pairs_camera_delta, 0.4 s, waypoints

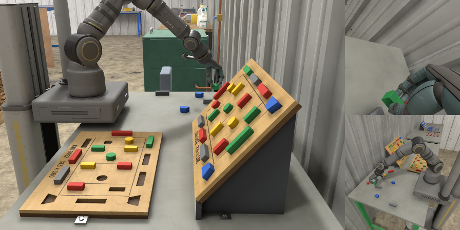R 179 -132 1377, 8 97 23, 87 -18 45, 10, tips 13 27 104, 18 49 105, 3 50 105. Base. Camera 433, -1 -94 -34

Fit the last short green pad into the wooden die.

position x=-82 y=+54 z=-143 rotation rx=+0.0 ry=+25.6 rz=+9.5 grip=-10 thumb thumb_x=+1 thumb_y=+15 thumb_z=-4 index index_x=-1 index_y=-10 index_z=-4 middle middle_x=+0 middle_y=-5 middle_z=-2 | base forward=+0 left=+0 turn_left=+0.0
